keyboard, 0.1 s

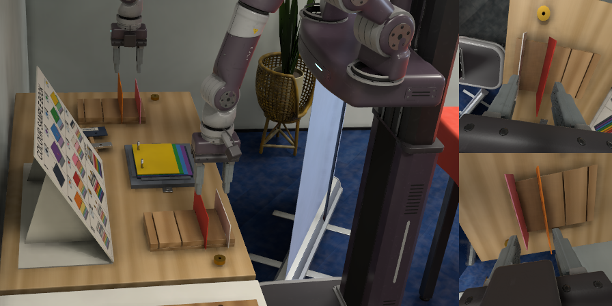R -211 859 1983, -1 100 0, -98 -1 -19, 51. L 38 869 1403, 0 100 0, -98 0 -22, 50. Base. Camera 996, 4 49 87, 100 -9 0

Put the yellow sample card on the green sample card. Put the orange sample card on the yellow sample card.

R> s1 L> s1
